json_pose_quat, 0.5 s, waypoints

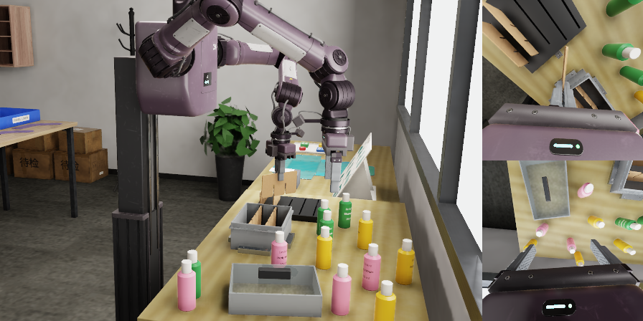R 542 -300 294, 0 0 -100, -19 98 0, 110. L 337 162 170, 0 1 -100, 72 -69 0, 2. Base. Camera 621 -1544 624, -23 95 -23, 97 24 2
{"right": {"position": [0.542, -0.300, 0.294], "rotation": [0.000, -0.096, 0.995, 0.001], "gripper": 0.110}, "left": {"position": [0.337, 0.162, 0.170], "rotation": [0.002, -0.919, -0.394, -0.002], "gripper": 0.002}, "base": [0.000, 0.000, 0.000]}

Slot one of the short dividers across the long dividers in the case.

{"right": {"position": [0.542, -0.301, 0.294]}, "left": {"position": [0.322, 0.013, 0.168], "rotation": [-0.001, -0.993, -0.122, -0.002], "gripper": 0.000}}
